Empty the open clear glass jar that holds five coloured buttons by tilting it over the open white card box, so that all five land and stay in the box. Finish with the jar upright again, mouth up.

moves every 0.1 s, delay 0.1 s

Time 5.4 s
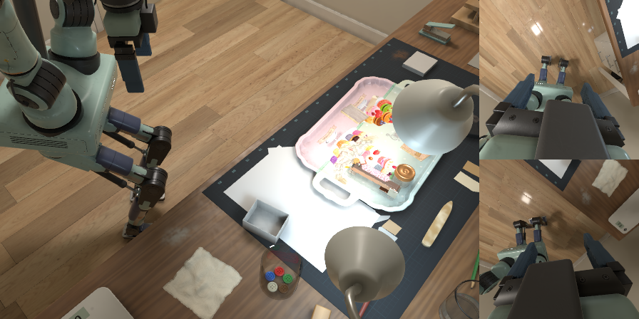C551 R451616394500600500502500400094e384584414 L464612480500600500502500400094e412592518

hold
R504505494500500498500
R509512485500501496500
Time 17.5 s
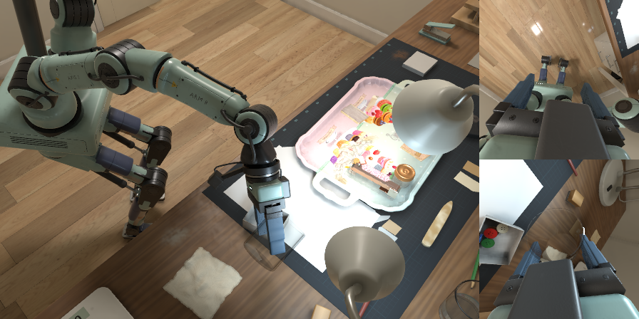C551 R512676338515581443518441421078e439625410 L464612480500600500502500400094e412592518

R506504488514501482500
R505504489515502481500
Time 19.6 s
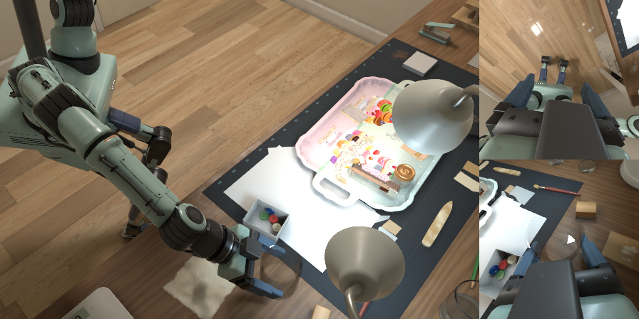C551 R516691329576564490488500401078e417628380 L464612480500600500502500400094e412592518

hold
hold
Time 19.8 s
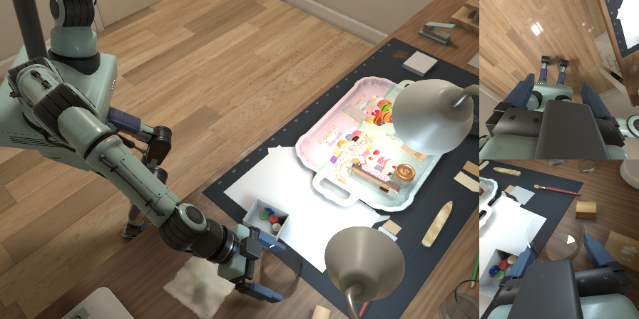C551 R516691329576564490488500401094e417628380 L464612480500600500502500400094e412592518

R495495501
R485486502
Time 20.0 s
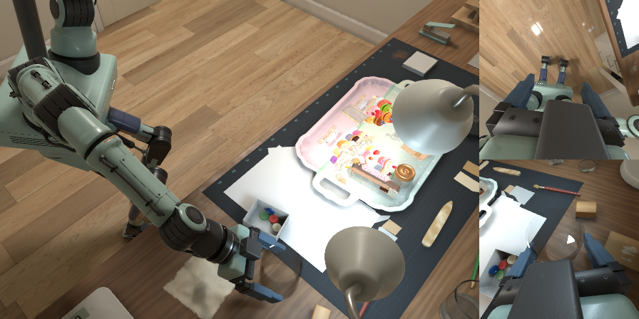C551 R516691329576564490487500401094e417628380 L464612480500600500502500400094e412592518

R474473503
R464460504
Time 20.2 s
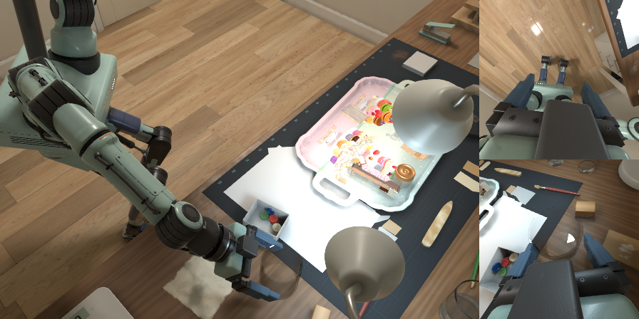C551 R514688330576564490487500401094e415626380 L465612480500600500502500400094e412592518

R462453505
R465451505
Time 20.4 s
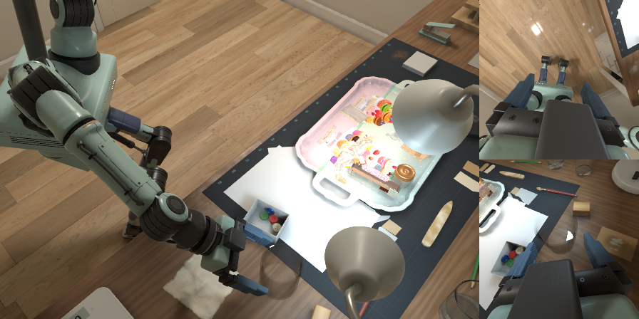C551 R508681330576564490487500401094e411619381 L464612480500600500502500400094e412592518

R475460505
R486476502
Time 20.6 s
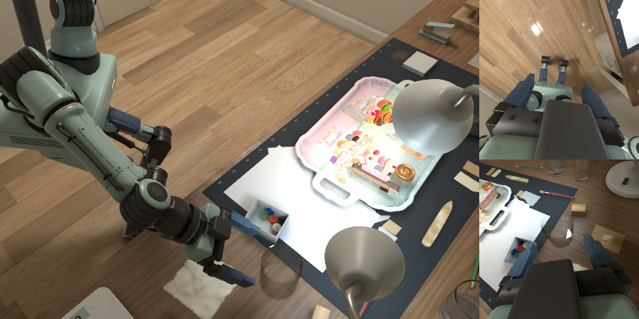C551 R501671331576564490487499401094e404609385 L464612480500600500502500400094e412592518

hold
hold
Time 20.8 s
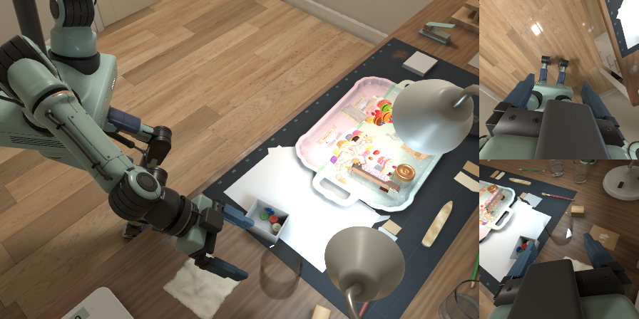C551 R499669332576564490487500401094e403608386 L464612480500600500502500400094e412592518

hold
hold
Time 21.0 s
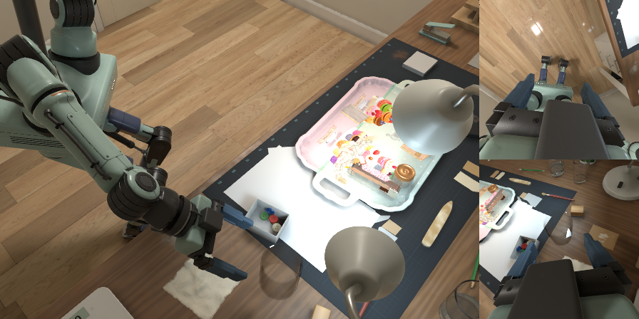C551 R499669331576564490487500401094e403607386 L464612480500600500502500400094e412592518

hold
hold
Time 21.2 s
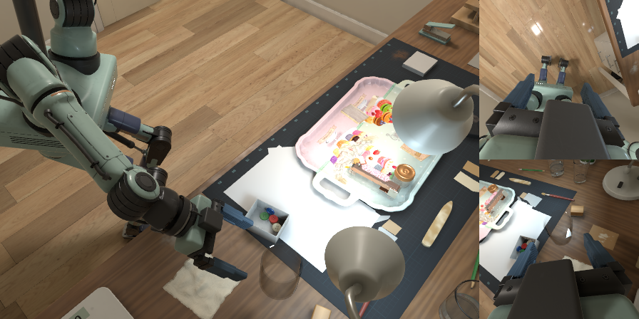C551 R499669332576564490487500401094e403607386 L464612480500600500502500400094e412592518

hold
hold
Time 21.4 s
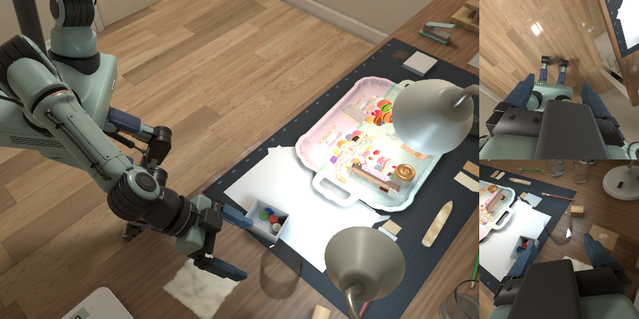C551 R499669332576564490488500401094e403608386 L464612480500600500502500400094e412592518

hold
hold
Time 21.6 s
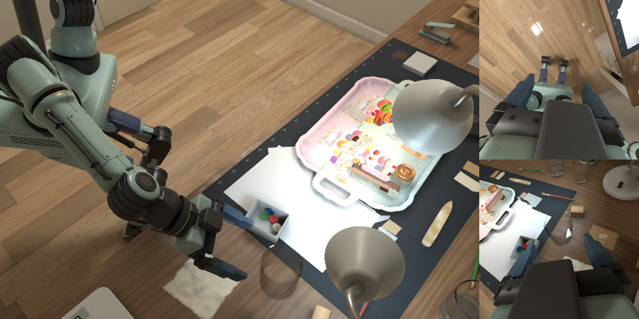C551 R499669332576564490488500401094e403608386 L464612480500600500502500400094e412592518

done
